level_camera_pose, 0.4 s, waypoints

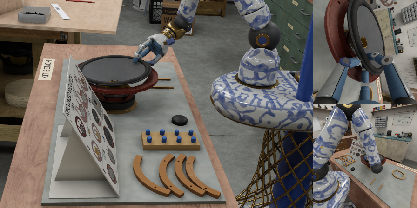R -23 648 1692, -65 45 -61, -75 -48 45, 0, tips 0 -4 146, 9 6 146, -6 4 146. Base. Camera 796, 3 43 90, 100 -7 0
R494662673435545439425452545000t500500500i500500500m500500500 B500500500

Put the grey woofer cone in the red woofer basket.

R495661673435545439425452545004t500497500i503501500m497502500
